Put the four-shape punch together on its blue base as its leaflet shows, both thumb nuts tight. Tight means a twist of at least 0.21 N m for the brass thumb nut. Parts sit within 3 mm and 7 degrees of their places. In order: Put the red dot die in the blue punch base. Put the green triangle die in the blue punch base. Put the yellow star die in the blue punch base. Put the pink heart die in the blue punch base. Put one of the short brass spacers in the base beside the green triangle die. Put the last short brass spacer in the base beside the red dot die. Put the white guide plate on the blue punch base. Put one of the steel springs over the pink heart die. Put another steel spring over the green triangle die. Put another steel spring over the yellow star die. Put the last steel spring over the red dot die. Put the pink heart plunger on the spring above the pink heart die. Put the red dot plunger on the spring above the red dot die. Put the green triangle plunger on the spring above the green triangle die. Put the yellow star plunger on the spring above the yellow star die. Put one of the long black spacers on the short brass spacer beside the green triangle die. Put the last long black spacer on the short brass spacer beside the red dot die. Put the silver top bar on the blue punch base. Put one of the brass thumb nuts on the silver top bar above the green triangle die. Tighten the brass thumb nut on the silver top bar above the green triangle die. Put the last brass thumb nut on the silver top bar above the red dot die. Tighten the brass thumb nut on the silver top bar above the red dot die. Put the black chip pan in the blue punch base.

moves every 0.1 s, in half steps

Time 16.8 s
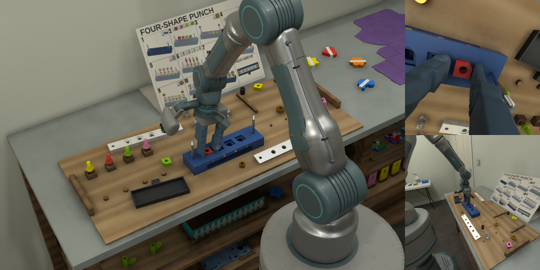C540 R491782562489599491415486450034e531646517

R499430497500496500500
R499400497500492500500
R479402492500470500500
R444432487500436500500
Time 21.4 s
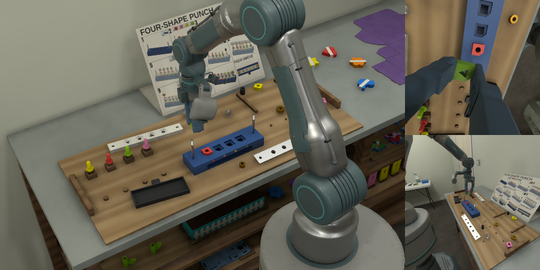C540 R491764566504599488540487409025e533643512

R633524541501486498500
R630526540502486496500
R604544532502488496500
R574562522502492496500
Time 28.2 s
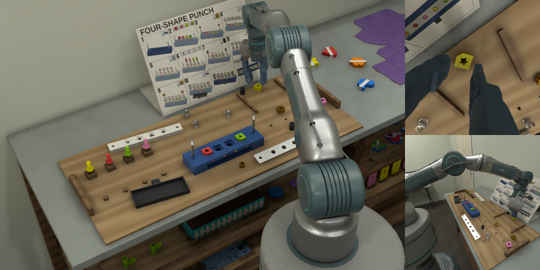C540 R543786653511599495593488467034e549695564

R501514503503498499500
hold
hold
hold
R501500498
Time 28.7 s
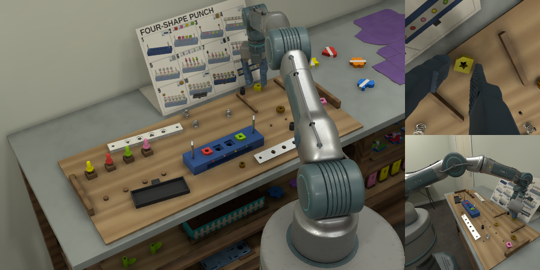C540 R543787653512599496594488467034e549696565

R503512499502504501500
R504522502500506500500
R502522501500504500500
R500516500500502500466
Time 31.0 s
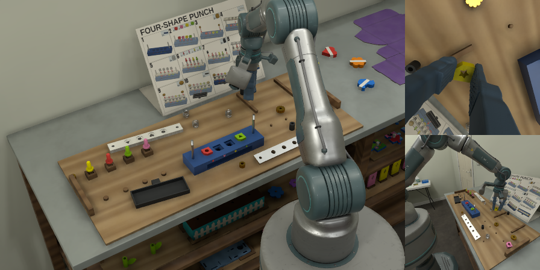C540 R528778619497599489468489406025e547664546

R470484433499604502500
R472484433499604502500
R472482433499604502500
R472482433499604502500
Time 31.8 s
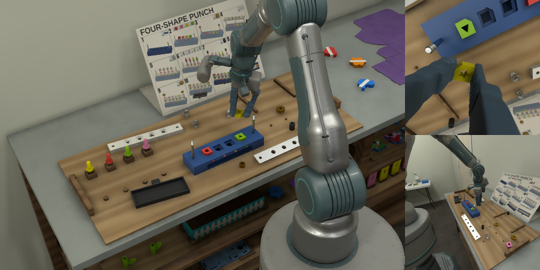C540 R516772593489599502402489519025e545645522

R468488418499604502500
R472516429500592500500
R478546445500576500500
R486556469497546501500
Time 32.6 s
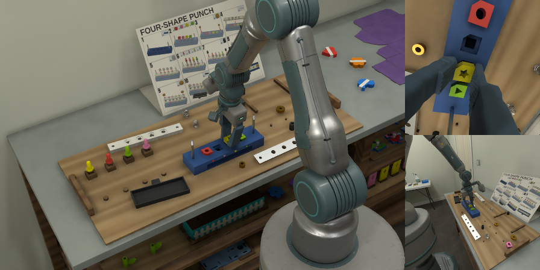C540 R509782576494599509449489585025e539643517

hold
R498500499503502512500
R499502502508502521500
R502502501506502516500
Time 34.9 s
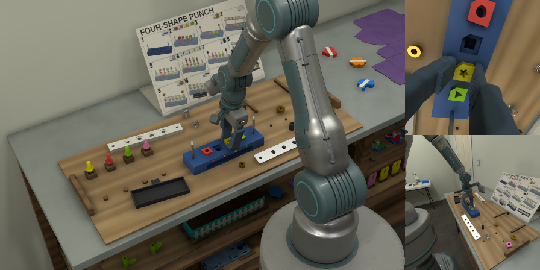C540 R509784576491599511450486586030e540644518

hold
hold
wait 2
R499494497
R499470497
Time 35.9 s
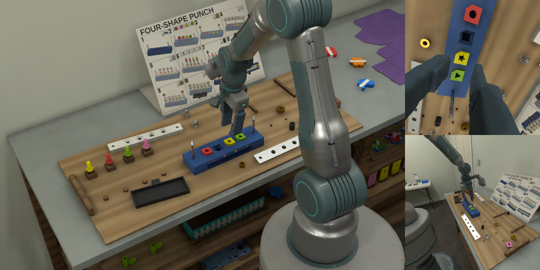C540 R510767577491599511451486586034e545637507

R586456561
R608494580499502497500
R615512584499504497500
R616520582501504498500
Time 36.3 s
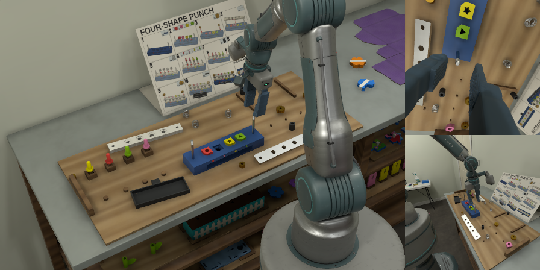C540 R530763592492599511452487587038e553639513

R615520579501504498500
R615520579502504496500
R614520581502504496500
R614520581502504496500
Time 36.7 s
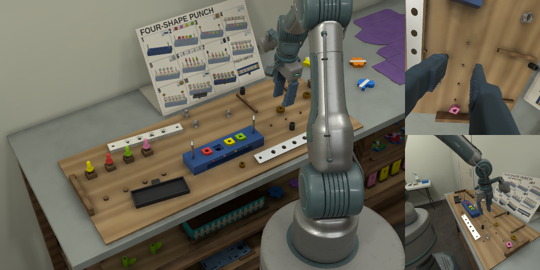C540 R554767609492599510454487588038e561645526

R614520581502504496500
R613520578502504496500
R611522578
R602534571501504498500
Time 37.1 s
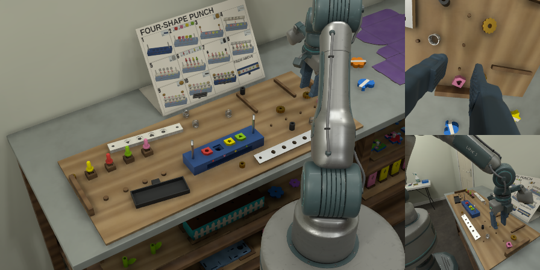C540 R578771626494599510456488589038e572656539

R583548557
R548556534
R518550513
R502530501
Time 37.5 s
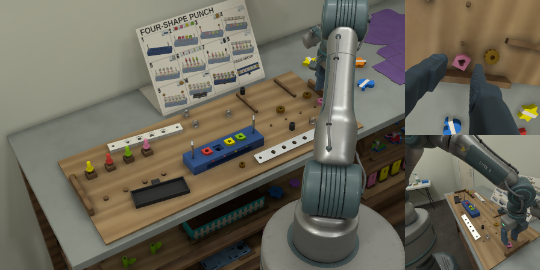C540 R589781634494599510457489590038e578667548

hold
hold
hold
R499512497
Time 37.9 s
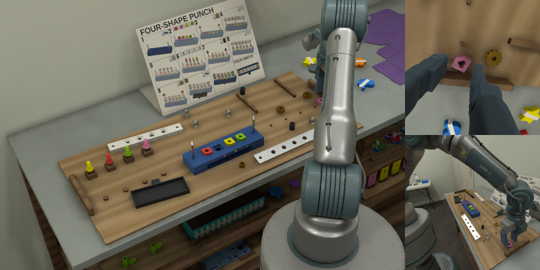C540 R589784634494599511457488590038e578667549

R501526498501502498500
R501534498
R499528497
R500520496
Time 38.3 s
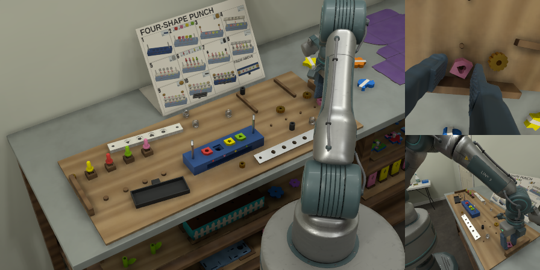C540 R589790634495599511458488590038e578670551

R500510496502500501462
R502504496
R499500497500500500500
hold
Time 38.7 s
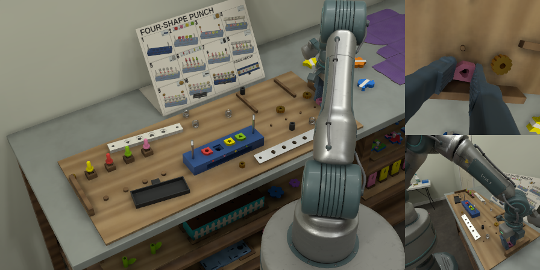C540 R589792634495599511458488590025e578671552

R499496497
hold
hold
R501492498
R501484498
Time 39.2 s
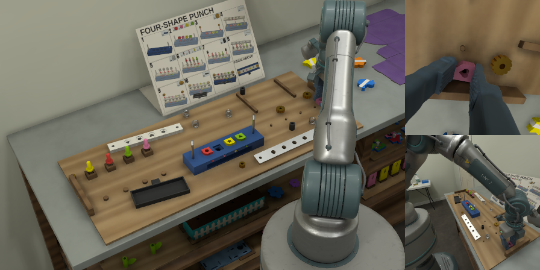C540 R589792634495599511458488590025e578671552

R499462497
R497438496
R488408488
R475394479500498500500
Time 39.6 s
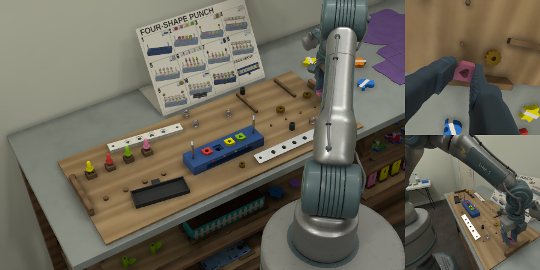C540 R589780634495599511458488590025e577665547

R443412457
R413446436
R395472423498498499500
R392478420497496501500
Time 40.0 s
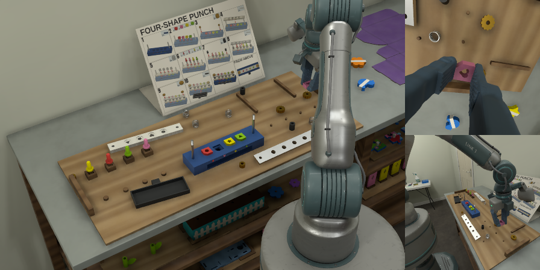C540 R573768622496599512457488589025e568652535

R392482420499496502500
R392482420499496502500
R392484420499496502500
R392482420497496501500
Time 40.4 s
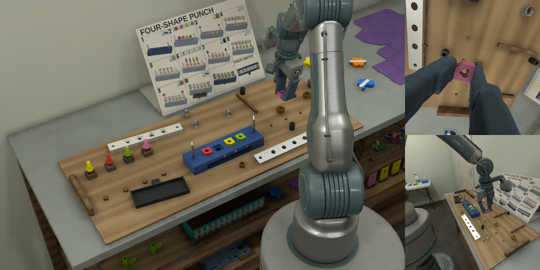C540 R550764606495599511454488588025e559643523

R392482420497496501500
R392482420499496502500
R392484420499496502500
R390484419
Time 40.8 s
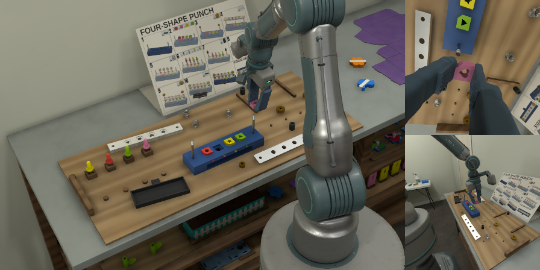C540 R528761590495599511452488587025e551638511

R389484421497496501500
R393490422
R408522432498496504500
R428562446
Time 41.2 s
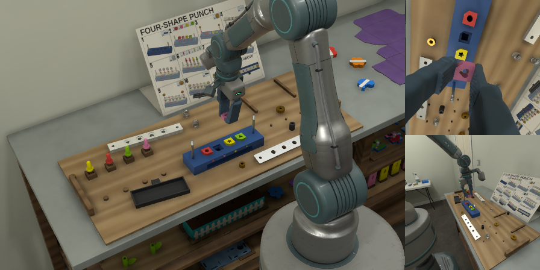C540 R506761575495599511450488586025e544636504

R459586469
R485590490
R498570499
R503546499
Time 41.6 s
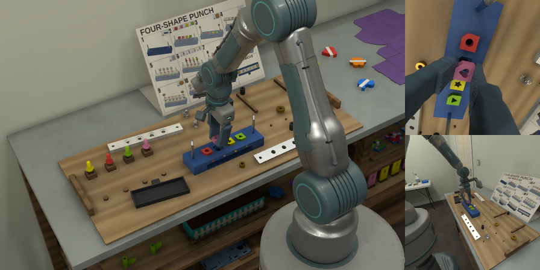C540 R501779571494599510450489586025e537642512

R501520498
hold
R501498498
hold
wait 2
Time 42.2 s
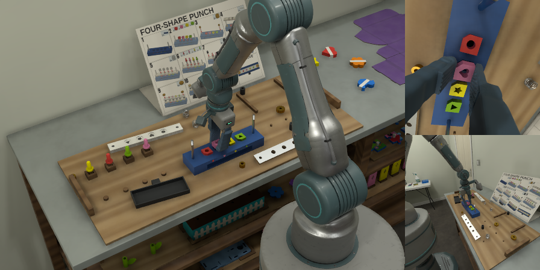C540 R501781571494599510450488586025e536643514

R500502500504500511500
R500506500506500520500
R502506501505500518500
R503502499
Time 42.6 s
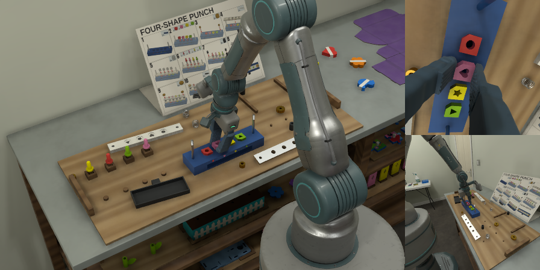C540 R501783571484598513451481585025e538642515

R503502499
R505500498
hold
R504498497
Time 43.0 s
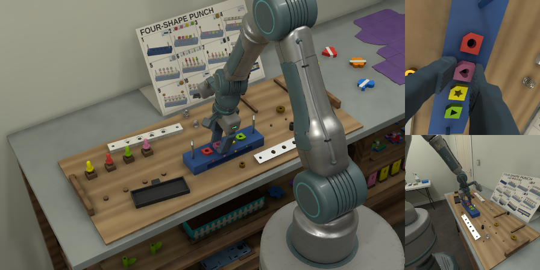C540 R501783571484598513452481585025e538642515

R504500497500500496500
R502502496499500493500
R500504496496500489500
R499504497496500489500
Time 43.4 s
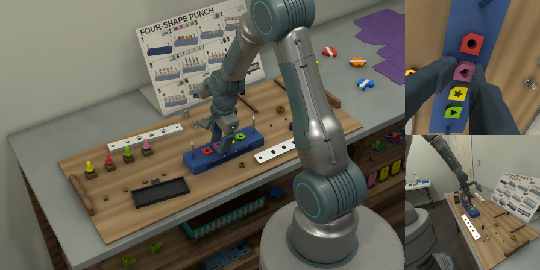C540 R501784571487598512451483585025e537643515

R501502498497500492500
hold
hold
R501500498502500501510
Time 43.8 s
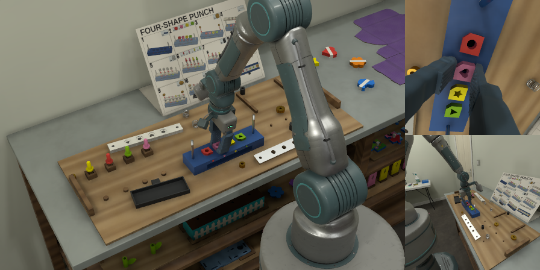C540 R501784571492599511450487586025e536644516

R501500498502500501509
R501500498500500500500
hold
hold
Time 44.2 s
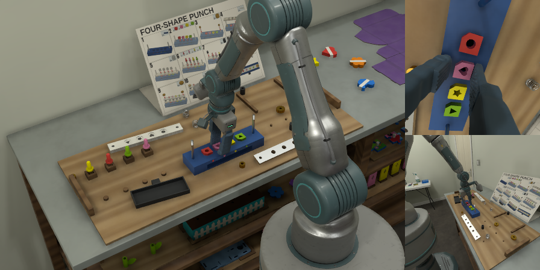C540 R501784572492599511450486586033e536644516

R502500496
R501496498
R504482495
R512466488500500500493
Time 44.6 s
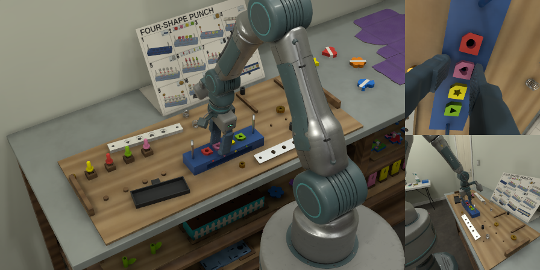C540 R501783572492599511450487586034e536643515

R542470467501500498500
R569488449
R576510443499500497500
R568526450497500496500
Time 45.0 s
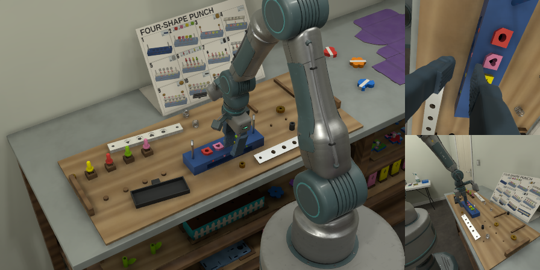C540 R513780563492599511450487586027e543638508

R541536469
R518536484
R505522494
R502508496501500498500
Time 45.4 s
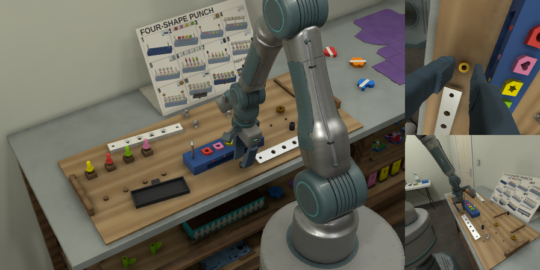C540 R518787559494599510450488586027e543640511

hold
hold
R500514500
R502528501
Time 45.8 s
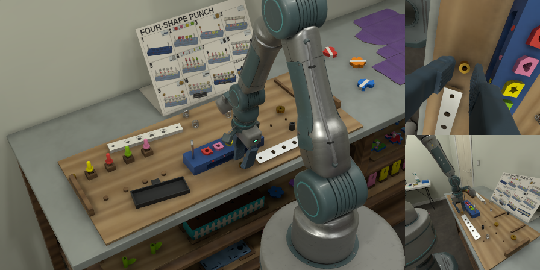C540 R518788558494599510450488586027e542640512

R503530499
R504518497500500500473
R503508495
hold
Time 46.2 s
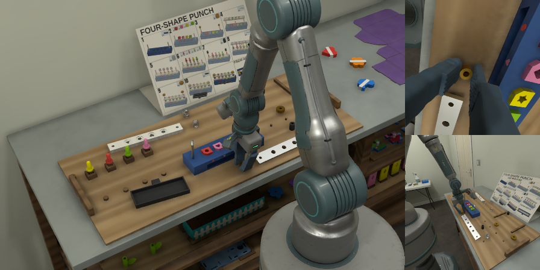C540 R519793559494599510450488586017e540642516

hold
hold
R502498496
R502490496
R502464496
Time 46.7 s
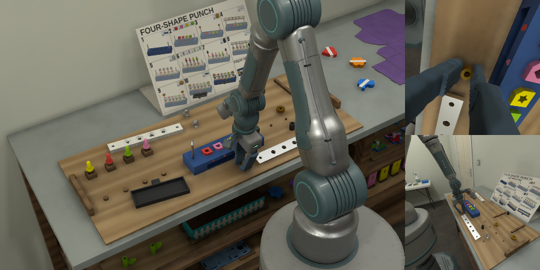C540 R519792558494599510450488586016e540642516

R501434498
R506402512502500501500
R511386532502500501500
R525398569504500502500
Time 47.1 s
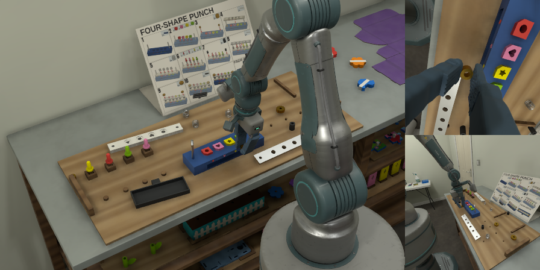C540 R520774561494599511450487586017e548635502

R536424601505500503500
R541450610505500503500
R536466597505500503500
R524490565
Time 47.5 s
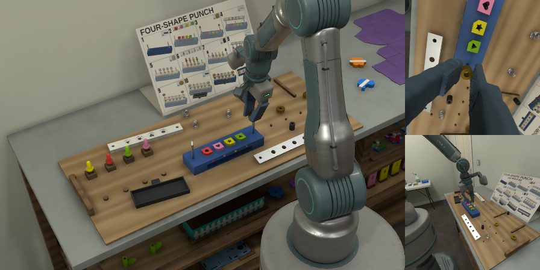C540 R527763582491599514450484585016e553635505

R514510536504500500500
R506514512
hold
hold
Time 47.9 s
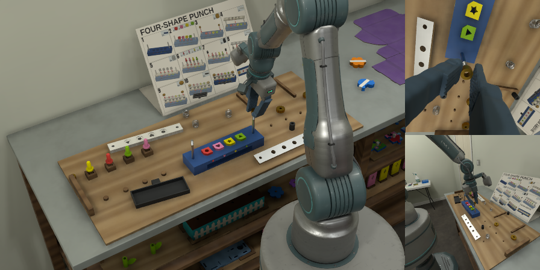C540 R529765587491598515450482585016e553637509

R499496497
hold
R499502497
R500506496
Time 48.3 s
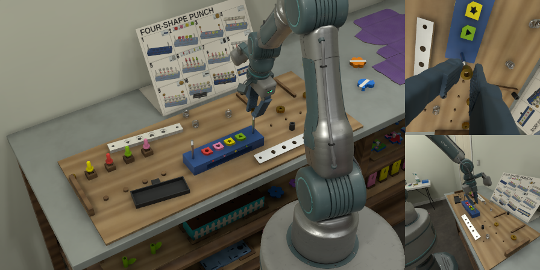C540 R529765587491598515450482585016e553637509

R500508496
R500506496
R499504497
R499504497
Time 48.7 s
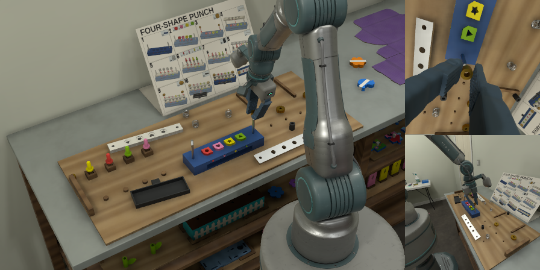C540 R529766587491598515450482585016e552637510

hold
hold
hold
hold
R502508496495500497500
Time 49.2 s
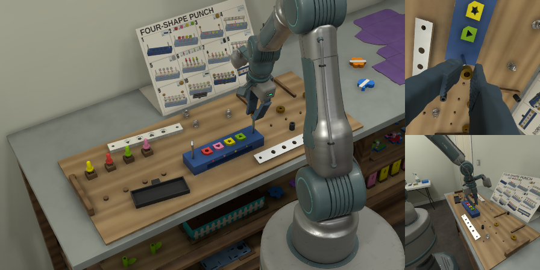C540 R529767587491598515450482585016e552638511

R502522496490500493500
R499538497485500490500
R500546496485500490500
R502548496490500493500
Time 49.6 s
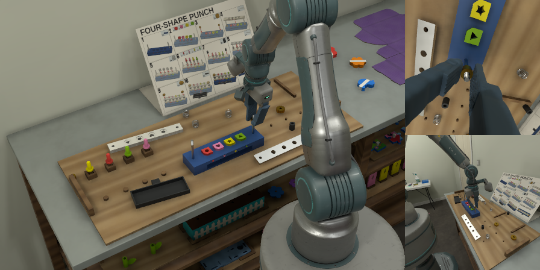C540 R529773587496600507449492586016e549642519

R502544496
R499534497
R499526497
R499516497
